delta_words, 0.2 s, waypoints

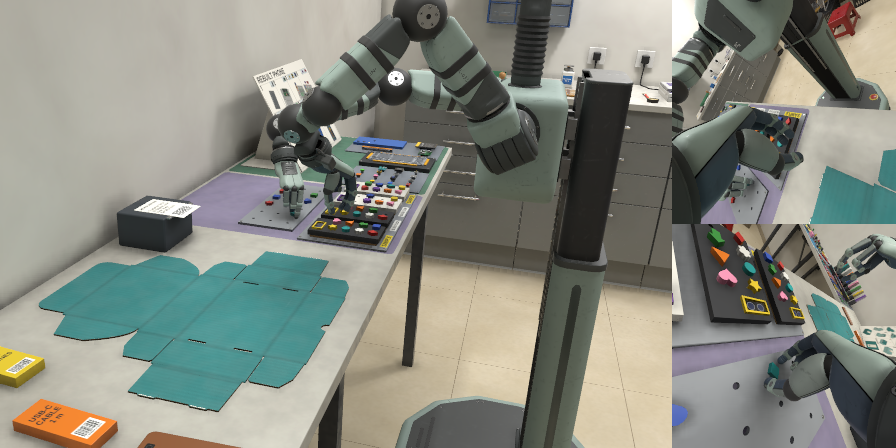R -78 545 1482, 0 100 0, 29 0 -96, 15, tips 12 21 104, 13 59 105, 5 37 62, -8 34 55. L 21 442 1234, 1 100 0, -73 0 -68, 21, tips 12 -23 105, 20 -56 105, 5 -56 106, -8 -34 55. Base. Camera 557, 1 36 93, 100 -4 0

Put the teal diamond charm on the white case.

R down 1 tipaway 0 close 7t500504500i500494500m500500500r500500500 L right 0 tipaway 0 open 1t500500500i500500500m500500500r500500500 B500500500
